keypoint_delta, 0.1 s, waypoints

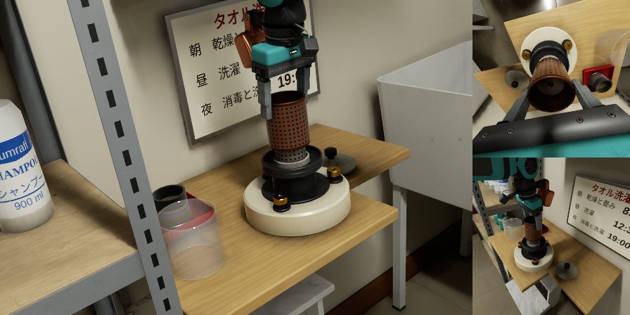R 44 293 881, -10 99 12, -81 0 -59, 79. Camera 518, -6 40 91, 99 16 0

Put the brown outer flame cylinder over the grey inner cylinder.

R499533500492500493512500507
